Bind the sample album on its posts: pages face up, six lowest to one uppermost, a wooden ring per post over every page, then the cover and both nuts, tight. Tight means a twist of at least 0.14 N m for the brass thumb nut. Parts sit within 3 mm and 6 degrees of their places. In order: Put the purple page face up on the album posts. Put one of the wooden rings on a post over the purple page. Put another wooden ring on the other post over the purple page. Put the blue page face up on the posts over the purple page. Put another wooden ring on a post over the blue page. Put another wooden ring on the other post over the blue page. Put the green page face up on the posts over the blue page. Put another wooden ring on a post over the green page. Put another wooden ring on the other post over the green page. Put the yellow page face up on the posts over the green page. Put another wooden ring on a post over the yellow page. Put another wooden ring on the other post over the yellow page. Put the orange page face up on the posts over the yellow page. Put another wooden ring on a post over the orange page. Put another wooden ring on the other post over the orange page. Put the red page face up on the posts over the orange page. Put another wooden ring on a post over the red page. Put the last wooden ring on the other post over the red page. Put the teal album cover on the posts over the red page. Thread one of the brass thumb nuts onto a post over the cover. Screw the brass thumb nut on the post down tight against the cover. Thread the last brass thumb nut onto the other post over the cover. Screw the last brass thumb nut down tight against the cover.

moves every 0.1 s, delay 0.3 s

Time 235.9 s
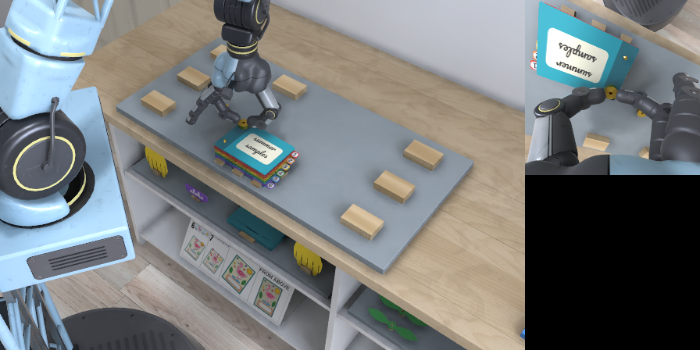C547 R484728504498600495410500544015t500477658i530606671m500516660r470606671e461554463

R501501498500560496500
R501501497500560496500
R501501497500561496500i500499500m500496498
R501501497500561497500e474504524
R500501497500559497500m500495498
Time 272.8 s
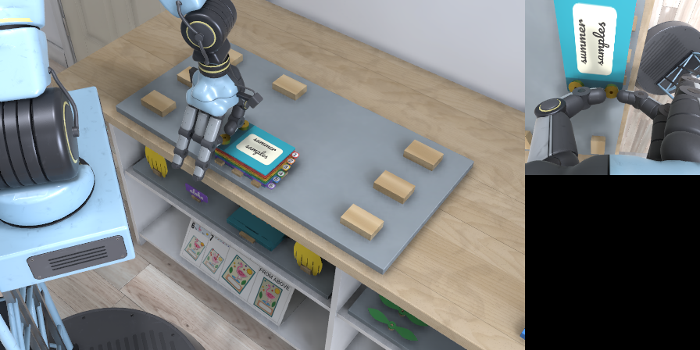C547 R474728491504600499435502424016t500478658i530614666m500517660r470610669e400567502

Rt500497500m500503500
Rt500495500i500502499m500507500r500503498
Rt500497500i500506495r500509494
R499500499499492500500i500506495m500504500r500507495
R499499499498480500500t500500499i500509492m500501500r500511491
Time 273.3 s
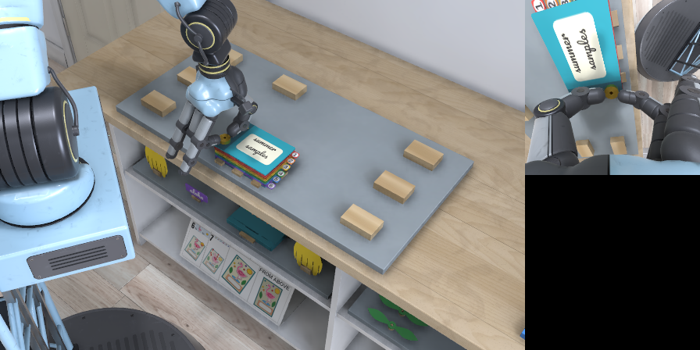C547 R474728491504600500420503440020t500476658i530614666m500519660r470608670e399569504

R500499498498467500500i500509492r500509493e508491491
R500499498498458500500t500501500i500509492r500509492
R500500499497453500500i500508493r500506495
R501500499497452499500i500505496
R501500499497452499500i500504497e517486485
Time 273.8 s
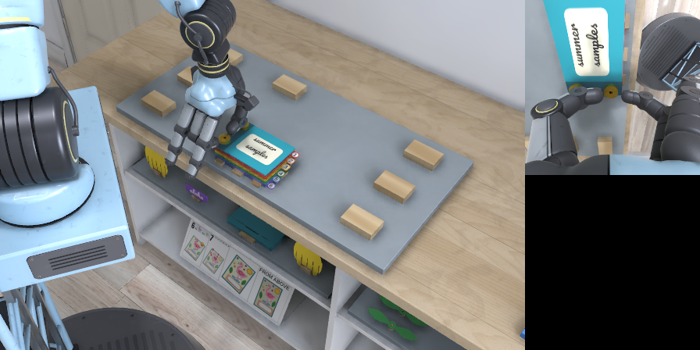C547 R474728491504600499438502421028t500473657i530618663m500524660r470618662e400567502

R500499499497452500500i500501499
R500499499497452500500
R501500500497452500500e521487481
R502500499497451500500
R501500500497450500500e522489481
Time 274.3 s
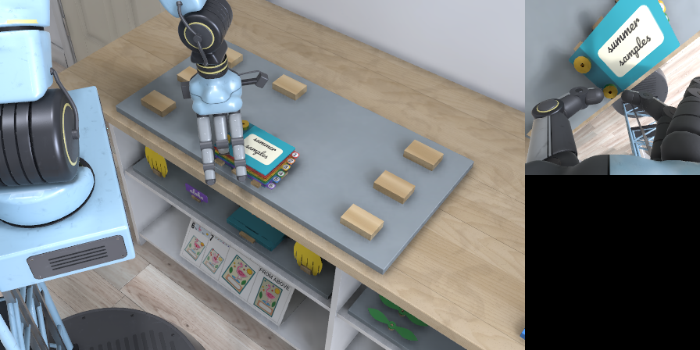C547 R474728490507600498519497402027t500474658i530625657m500524660r470625657e409560494

R501499500498449500500
R501499500497448500500
R502499500497446500500
R501500500497444500500
R501500500497443500500
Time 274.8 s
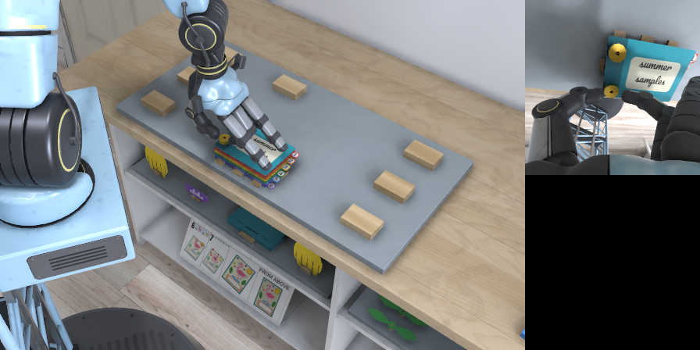C547 R475728490508600499588492453027t500474658i530623658m500524660r470625657e421553484

R500500501497443500500
R500500501497443500500
R500500501497442500500e518497486
R500499501497442500500
R499499501496442500500
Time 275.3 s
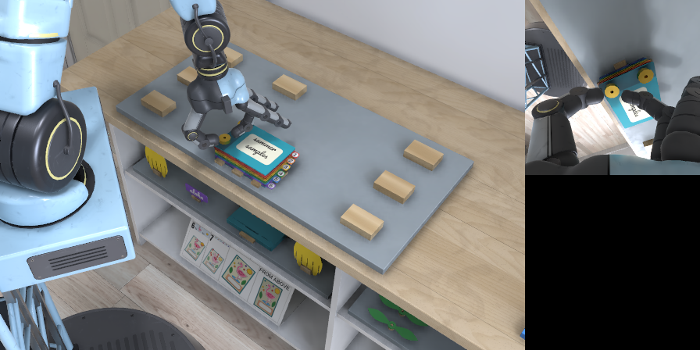C547 R475727491508600502586492550027t500474658i530623658m500524660r470625657e434549474

R500500500496442500500
R500500500497443500500
R499500501497443500500
R499500500497443500500
R499500500497442500500
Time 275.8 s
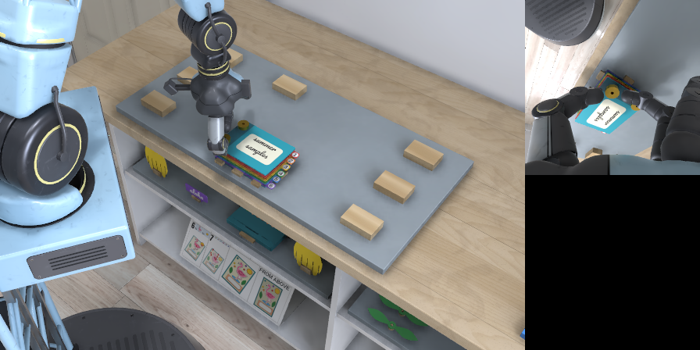C547 R475727492506600503500497600027t500474658i530623658m500524660r470625657e442548467

R499500500497443500500
R499500500497443500500
R499500499496443500500
R500500499497443500500e511501491
R499500499497443500500t500501500m500499500
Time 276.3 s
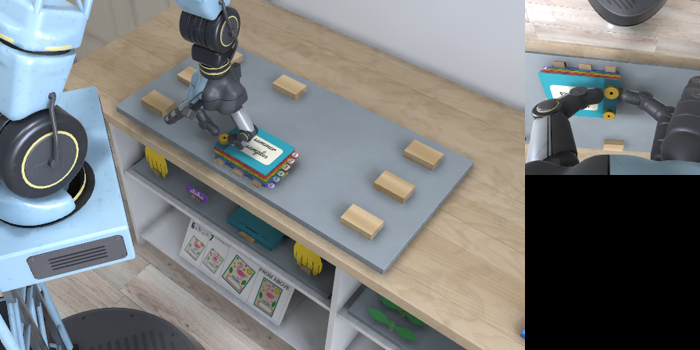C547 R474727492504600502414502551027t500474658i530623658m500524660r470625657e451548461

R499500499497442499500t500505500m500495500
R500500498497444499500
R500500498497452500500m500495500
R499500499497463500500t500499499m500495500
R499500500499479500500t500498499m500495500
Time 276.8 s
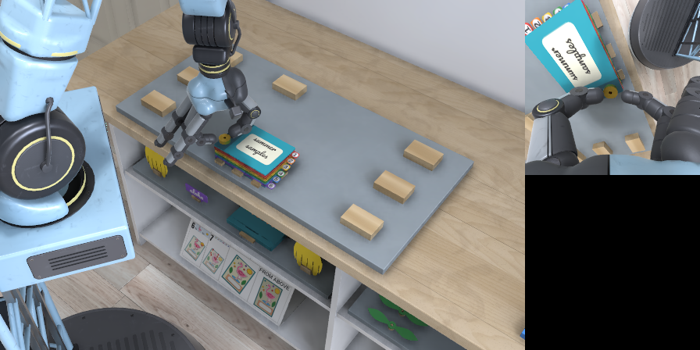C547 R474727491504600500413503452025t500475658i530623658m500523660r470625657e457549456

Rm500495500
Rt500499500m500495500
R500500500500501500500t500501500i500501499m500499500
R500500500t500503499i500498501m500497498r500497502
Ri500495504r500494505
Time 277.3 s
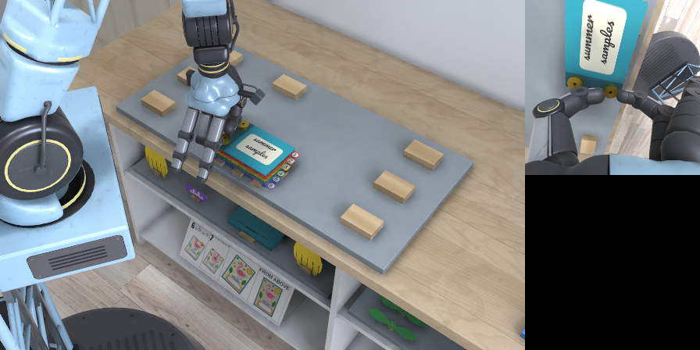C547 R474727491505600499452501412017t500475658i530623658m500516660r470625657e461550453

R500500500500503500500t500504499i500495504m500496498r500493506
R500500500500508500500i500497502r500492506
R500500500501518500500i500499501r500492506
R500500500502529500500
R500500501503542500500r500494504
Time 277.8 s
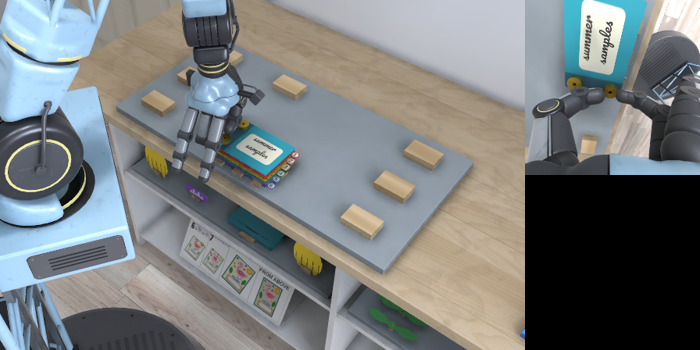C547 R474727491505600499450501413017t500476658i530615665m500515660r470620661e461549453

R500500501503553501500
R501500501503559501500
R502500501503560500500r500496502
R502500501503560500500
R502500501504561500500i500499500e484499513
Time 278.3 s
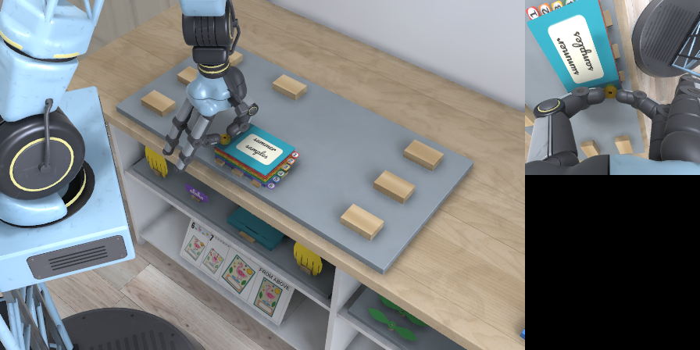C547 R474727491504600500410503456016t500476658i530614666m500515660r470610669e457549456

R502500500504561500500
R502500500504560500500
R502500499503560500500i500496503
R502500498503560500500i500493504
R501500498504560500500i500494504
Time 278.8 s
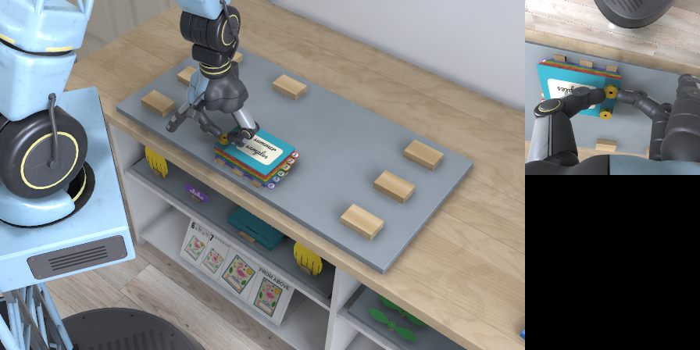C547 R474727492504600503420502560016t500477658i530613667m500516660r470606671e450548461

R501501498504560501500
R501501498504560501500i500498501
R500501498503560500500e480503518
R500500498503560500500
R499500498503560500500
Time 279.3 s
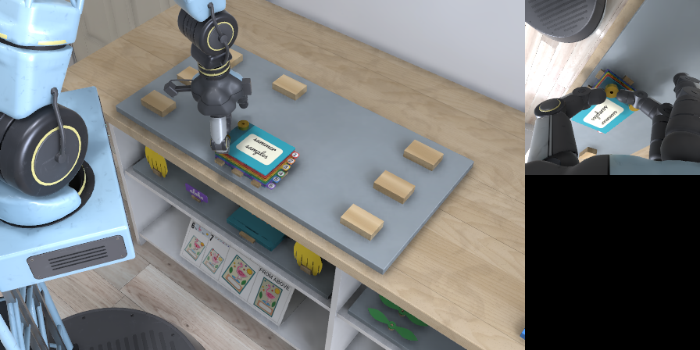C547 R475727492506600504515495599016t500478657i530607670m500517661r470606671e443548467

R499501498504559500500e476505521
R499501498503558500500
R499501499503557501500
R499500499503554500500
R499500499503552500500
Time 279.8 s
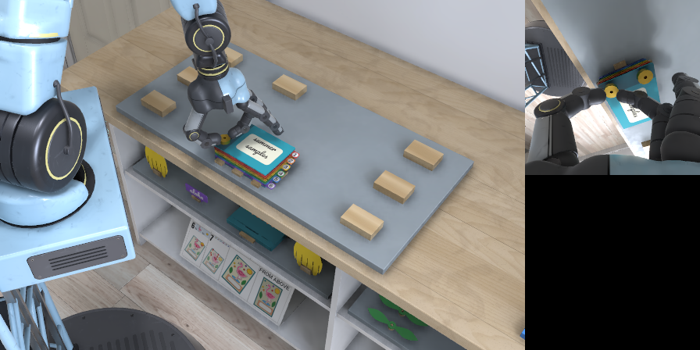C547 R475727491508600502594491532016t500478658i530605671m500516661r470606671e432550476

R498501500503551500500
R499501500503551500500
R499501500503549500500e474514522
R499501501502548500500
R499501501502548500500
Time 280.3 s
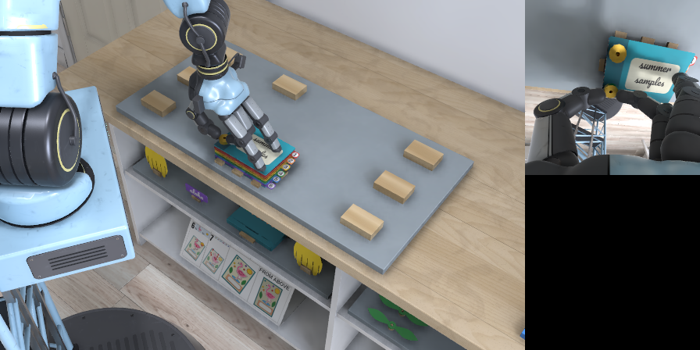C547 R475728490508600499579494440016t500477658i530605671m500516660r470606671e419554486

R500501501503548500500
R500501500503548500500
R500501500503548501500e483515518
R500500501503547501500
R500501500502545500500t500502499m500497499
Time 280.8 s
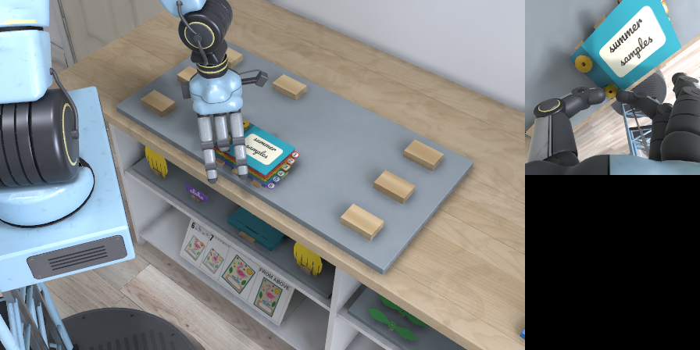C547 R474728491506600498504498400016t500477658i530605671m500516660r470606671e407561496

R500501500502540500500t500501500m500499500e488513512
R500500499502531500500t500499500m500501500
R500500499501517501500
Rt500498500m500502500
R500501500500500500500m500502500
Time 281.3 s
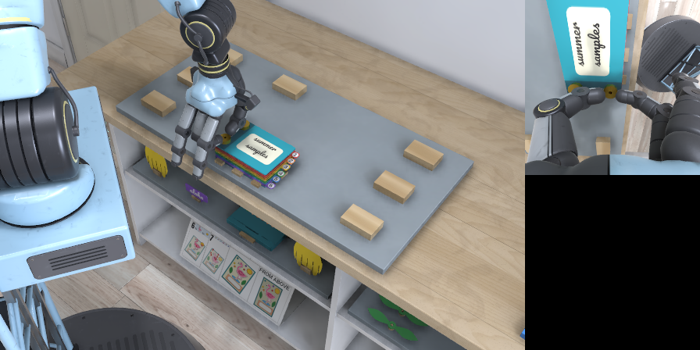C547 R474728491505600499430502429016t500476658i530605671m500515660r470606671e399569503

Rt500496500i500506497m500506500r500505497
Ri500512492m500507500r500512492
Rt500499500i500514490r500514491
Ri500512491r500512491
R500499500500493500500i500509493r500508494
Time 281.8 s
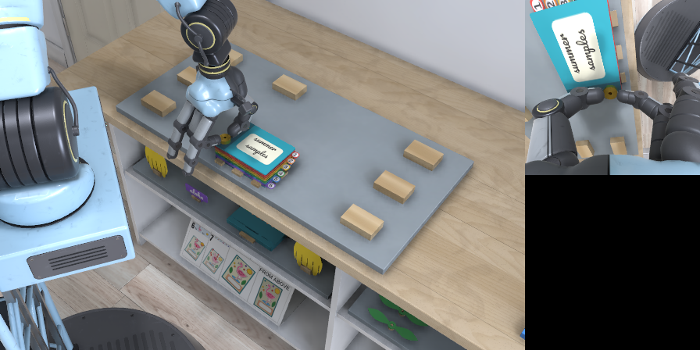C547 R474728491504600499420503440020t500474658i530606670m500518660r470606670e399570505

R500499500499481500500r500504496e503496496
R500500500498469500500t500501500i500502498
R500500500497460500500r500505496
R500500499497455500500i500501499r500503497e513487487
R501499499497453499500i500503497r500504496
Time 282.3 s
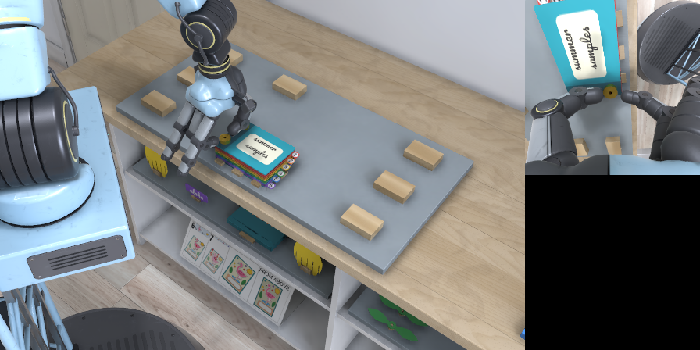C547 R474728491504600499428502431027t500473658i530624658m500524660r470621661e399569504

R500500499497452499500r500502498e516486485
R501500499497452500500
R501500499497452500500e520486483
R501500499498452500500
R500499499498451500500e521486480
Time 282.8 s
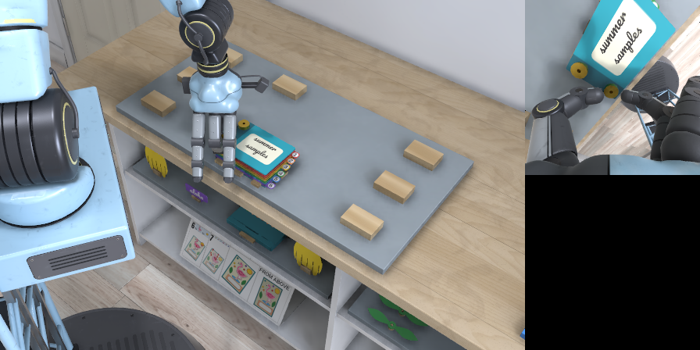C547 R474728491506600498498498400027t500474658i530622659m500524660r470624657e406562497

R501499500497450500500
R501499501497449500500
R501500501497448500500
R502500499497447500500
R501500500497446500500
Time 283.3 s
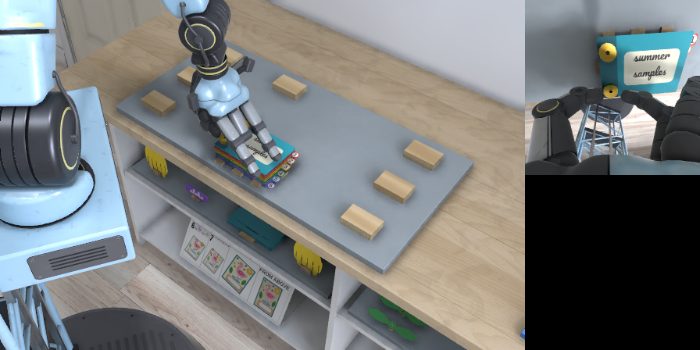C547 R475728491508600499576493435027t500474658i530622659m500524660r470625657e417555488

R501499501497445500500
R501499500497444500500
R500499501497443500500
R500500501497443500500
R500500501497443500500
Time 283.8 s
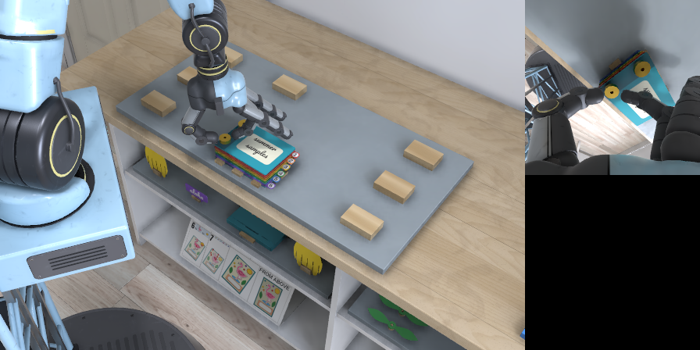C547 R475728491508600501596492525027t500474658i530622659m500524660r470625657e431550477

R500500501497443500500
R499499501497442500500
R499500501497442500500e513499489
R499500500497443500500
R499500500496443500500
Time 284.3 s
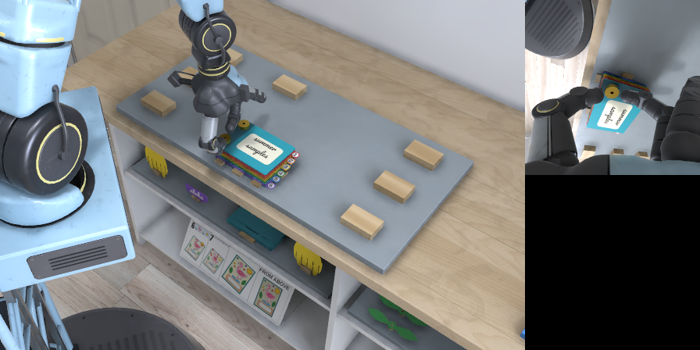C547 R475728492507600503527495596027t500474658i530622659m500524660r470625657e441548469

R499500500496442500500
R499500500497443500500
R499500499497443500500
R499500499497443500500
R499500500497443500500
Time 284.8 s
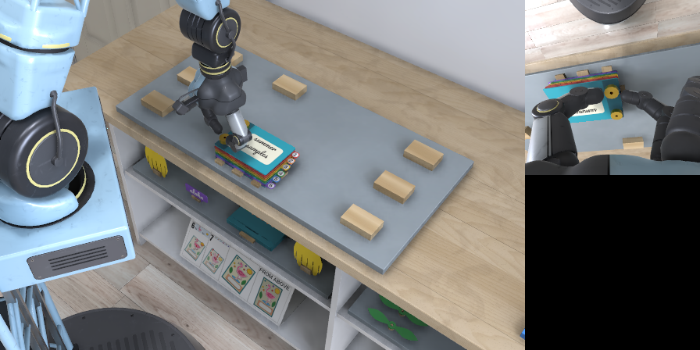C547 R475728492504600502431501572027t500474658i530622659m500524660r470625657e448548463

R499500499497443500500i500502498
R499500498497443500500t500504500m500496500e511501492
R499500499497443499500t500505500m500495500
R500500500497449499500i500503497m500495500
R500500499497459500500t500499500m500495500
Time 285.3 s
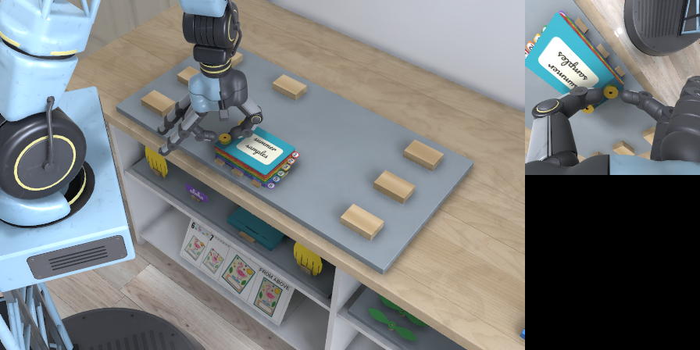C547 R474728492503600500403503477027t500474658i530622659m500524660r470625657e456549457

R500500498498474500500m500495500
Rm500495500
R499500500500498500500m500495500
Rt500502499i500503497m500498499r500498502
Rt500504498i500499500m500497497r500493506
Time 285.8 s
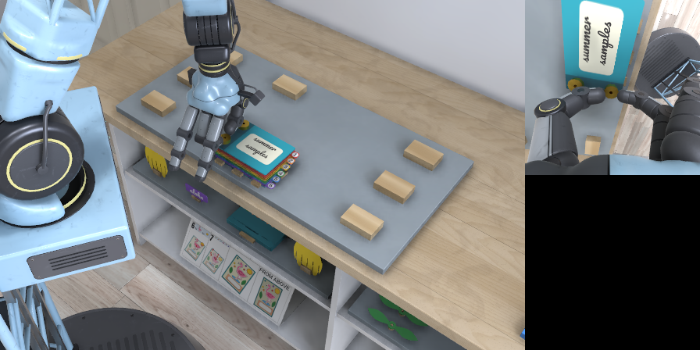C547 R474728491505600498450501414018t500476658i530621660m500517660r470625657e460550454

Ri500497502r500493506
R500500500501504500500t500505499i500497503m500495498r500492506
R500500500501508500500t500504499i500499501r500492506
R500500500501518500500r500492506
R500500501501529500500i500499500r500492505
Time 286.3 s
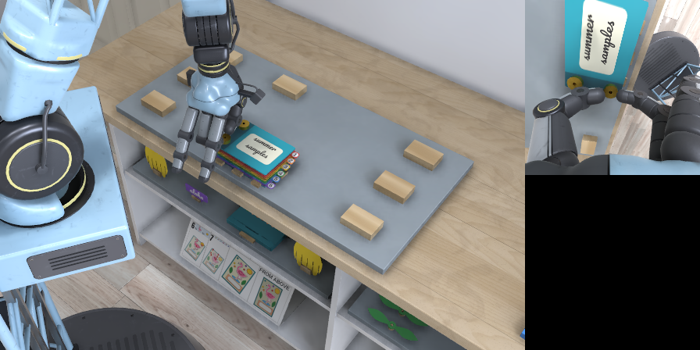C547 R474728491505600498451501413017t500476658i530616664m500516660r470620661e461550454

R500500501502542500500
R501500502503553500500r500496503
R501500502504559500500i500495503r500497502
R502500501504561500500i500493505
R502500501504561500500
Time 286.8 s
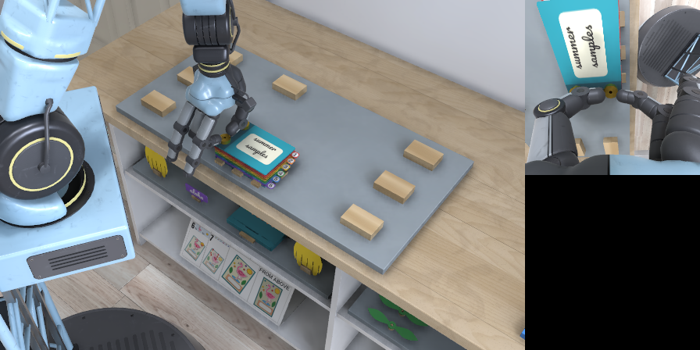C547 R474728492504600499421503439017t500476659i530613666m500516661r470608669e458549456

R502500501504560500500e486499512
R502501500504560500500
R502501500504560501500
R502500499504560501500
R502500499503560500500
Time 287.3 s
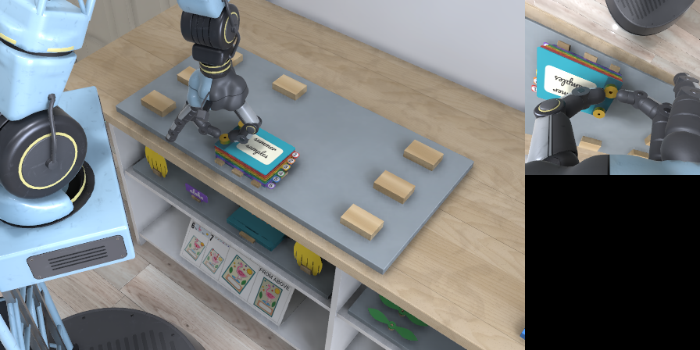C547 R474727492504600502409503541017t500477659i530607670m500517661r470605671e451548461

R501501499503560500500e481501516
R501501499503560500500i500500499
R501500498504560500500
R500500498504560500500i500499500
R500501498504560501500
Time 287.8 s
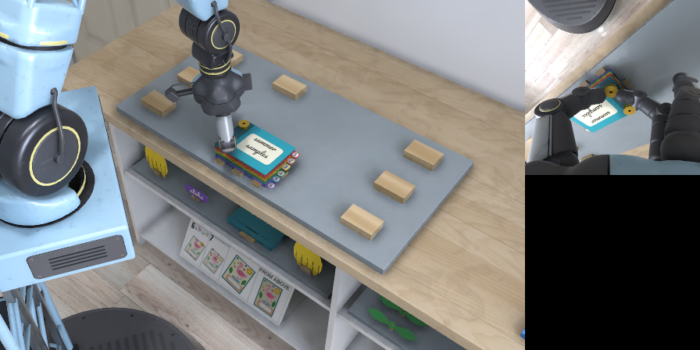C547 R475728492506600503494497600015t500477658i530606671m500516661r470605671e444548467

R500501498503560501500
R499501499503559500500e474506522
R499501499503558500500
R499501499503557500500
R499501499503554500500e472510524
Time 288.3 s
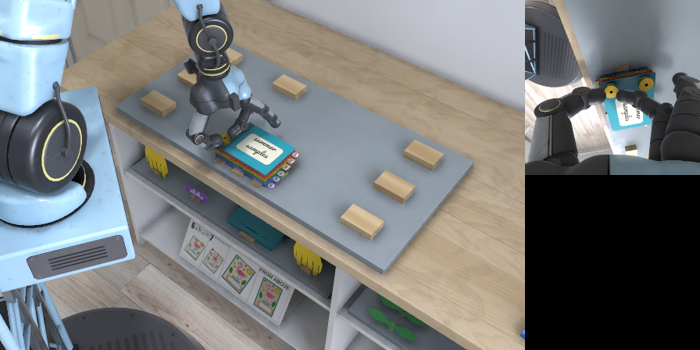C547 R476728491508600502585492552015t500477658i530605671m500516661r470605671e435549474

R499501500503552500500
R499501500503551500500
R499501500503551500500
R499501500502549500500e474515523
R499501501502548500500
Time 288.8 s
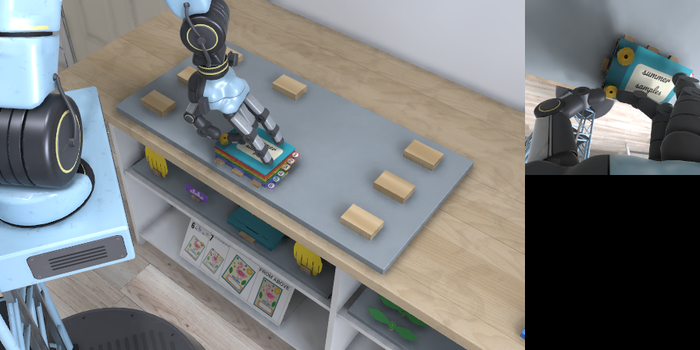C547 R475728491508600500589493455015t500477658i530605671m500516661r470605671e421554485

R499501501502548500500
R500501501503548500500e480516520
R500501500503548500500
R500501501503547501500
R500501501503546501500e485516516
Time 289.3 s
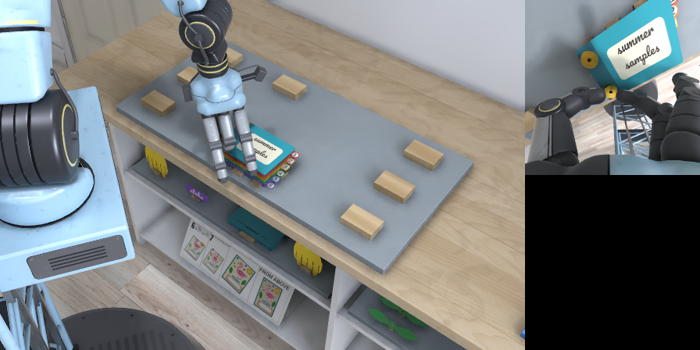C547 R474728491507600498521497402015t500477658i530605671m500516660r470605671e409561495

R500501501502545501500t500502499m500497499
R500501501502540500500t500501500m500499500
R501501500502531500500t500499500m500499500
R501501499501517500500t500498500m500501500
hold
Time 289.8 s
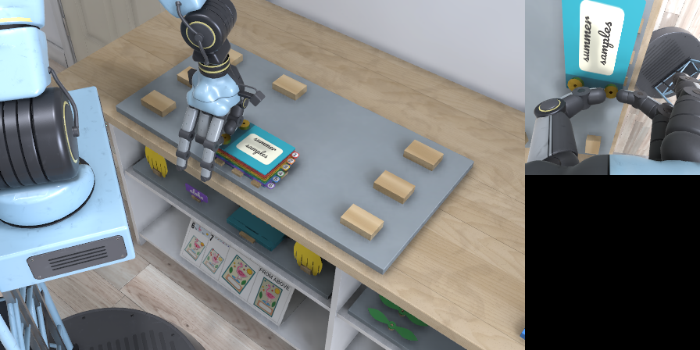C547 R474728491504600499441502420016t500477658i530605671m500516660r470605671e400568503

Rt500497500m500501500
Rt500495500m500503500
Ri500508495m500508500r500508495
Rt500498500i500513492r500513491
R499500500499491500500t500501500i500514490m500504500r500515489e500500500
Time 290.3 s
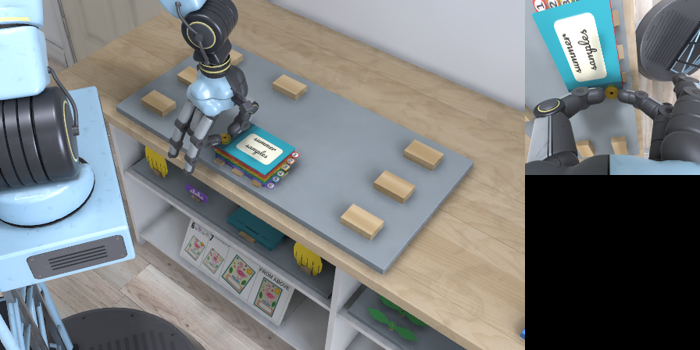C547 R474728492504600499420503440019t500476658i530605671m500518660r470605671e398570505

R498500499499478500500i500511491r500512491
R498500499498466500500r500508494e507491492
R500500498498459500500i500507494
R500500499497455500500r500501499
R501500499497454499500e514487486
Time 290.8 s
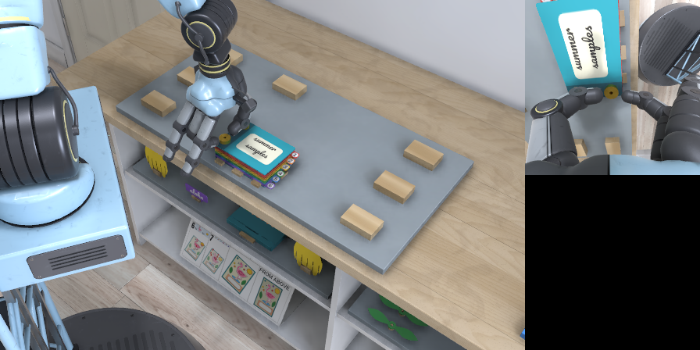C547 R474728492504600499429502429028t500473658i530618663m500525661r470620661e399569504

R501500499497453499500
R500500499497453500500r500502498
R501499499497453500500e518486483
R501499499497452500500r500503497
R500500500497452500500
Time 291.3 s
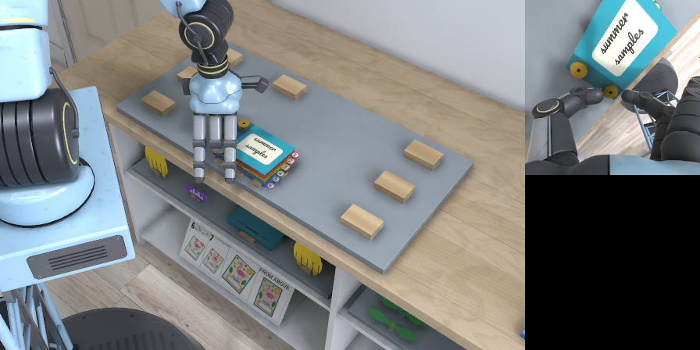C547 R474728491506600498500498400028t500474658i530624658m500525661r470622659e406563498

R501500500497452500500e523488481
R501500500498452500500
R501499500498451500500r500504496e524489479
R501499500497449500500
R500499500497446500500
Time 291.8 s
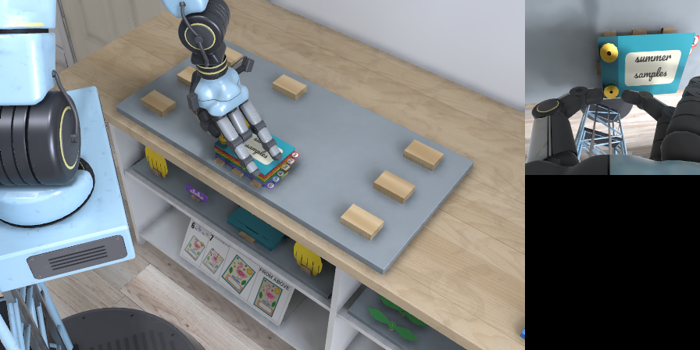C547 R475728491508600499576493435028t500474658i530624658m500525661r470622659e417556489

R501500501497445500500
R502500500497444500500
R500500501496443500500
R500499501497442500500
R500499501497442500500
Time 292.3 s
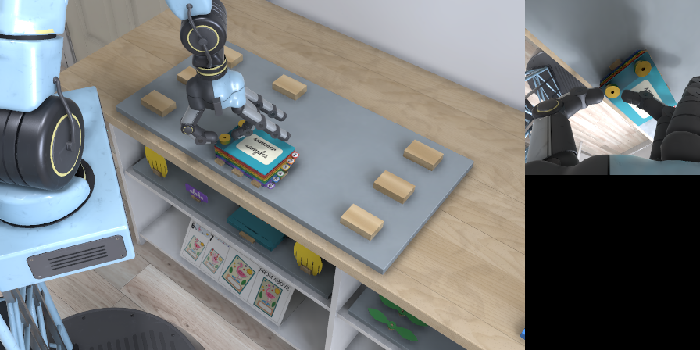C547 R475728491509600502597491523028t500474658i530624658m500525661r470622659e430551478

R500500501497443500500
R499500501497443500500
R499500501497443500500
R500500500497443500500e512499490
R499500500496443500500
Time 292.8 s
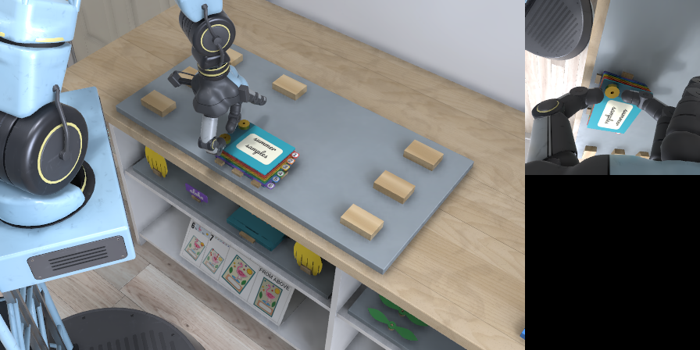C547 R475728492507600503529495596028t500474658i530624658m500525661r470622659e441549469

R498500500496442500500
R499500500497442500500
R499500499497443500500
R499500499497443500500
R499500499497443500500
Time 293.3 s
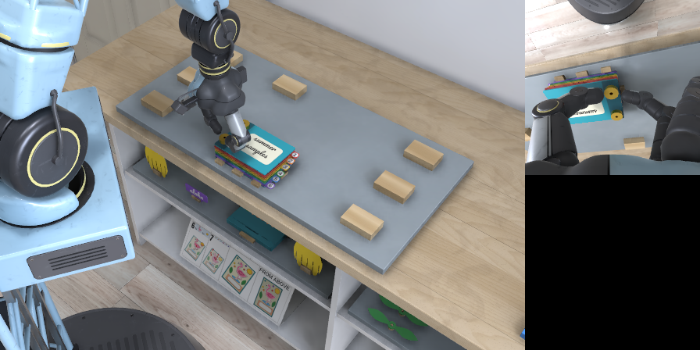C547 R474728492504600502432501573028t500474658i530624658m500525661r470622659e447549464

R500500499497443500500
R499500499497443499500t500503500m500496500r500503498
R499500499497443499500t500505500m500494500e510501492
R499500499497448500500
R500500499497458500500t500499500m500494500
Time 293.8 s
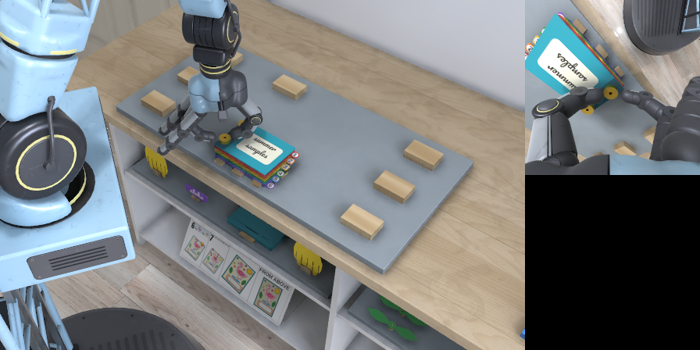C547 R474728492503600500402503479028t500474658i530624658m500525661r470622659e455549458

R500500499498473500500m500494499
R499500499499488500500m500494499
Rm500498500
Rt500503499i500499500m500497499r500498502
Ri500496503m500497498r500493506
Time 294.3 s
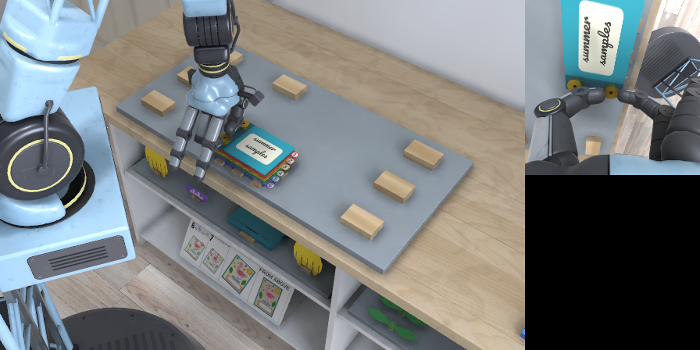C547 R474728492505600498449501414018t500476658i530624658m500517660r470624657e460550454

R500500501501503500500t500505499i500494505m500496498
R500500501501507500500i500496503m500495498r500492506
R500500500501517500500i500499501r500492506
R500500501501528500500t500503498i500500499r500492506
R500501501502541500500i500501499r500492505e489499511
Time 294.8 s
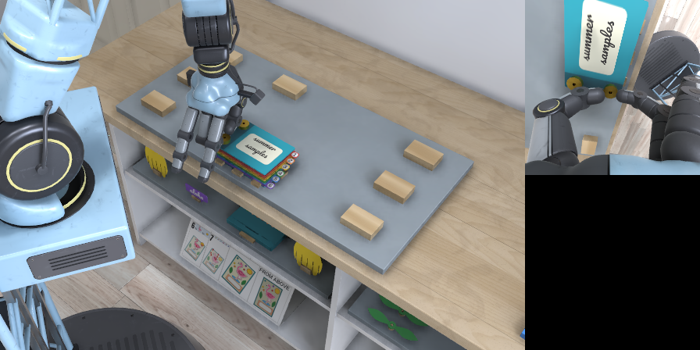C547 R474728491505600499450501413017t500476658i530617664m500516660r470620661e460550454

R500501501503552500500
R501500501504559500500i500495503r500495503
R502500501504561500500
R502500501504560500500e486499512
R502500501504560501500i500495503
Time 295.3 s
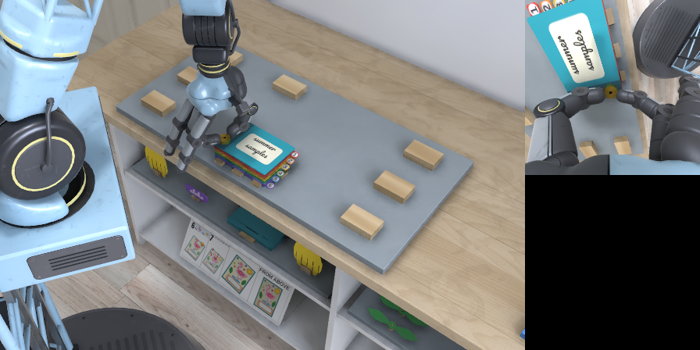C547 R474728492504600499411503454017t500476658i530614666m500516660r470608669e456549457

R502500501504560501500t500502499
R502500500503560500500
R502501500503560500500
R502501499503560500500
R502501498504560500500e484501513
